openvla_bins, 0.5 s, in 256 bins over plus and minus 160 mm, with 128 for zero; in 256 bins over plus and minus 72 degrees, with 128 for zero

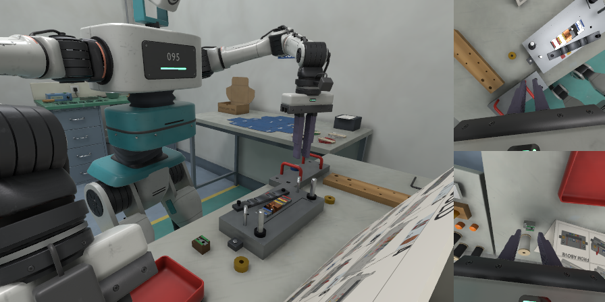R -76 238 182, 35 94 0, 65 -24 72, 44. L 211 7 686, 0 95 32, -96 8 -26, 18. Base. Camera 344, 1 -95 -32

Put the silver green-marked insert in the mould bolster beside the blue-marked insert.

133 147 131 128 127 128 8 128 128 128 128 128 128 35 128 128 128
